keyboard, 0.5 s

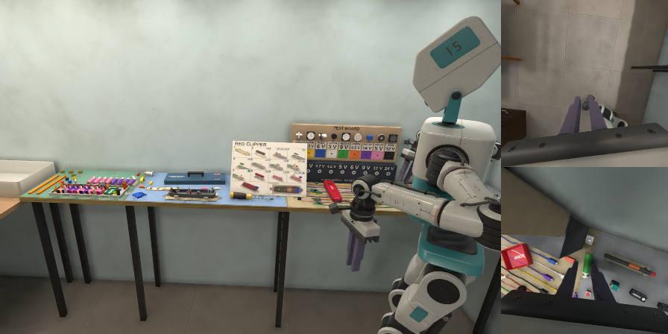R 861 663 1605, -25 97 -4, 95 26 15, 31. L 329 612 796, 0 100 0, -22 0 97, 18. Base. Camera 712, 1 35 94, 100 -2 0

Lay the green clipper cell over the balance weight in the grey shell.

R> a1 f20 j1
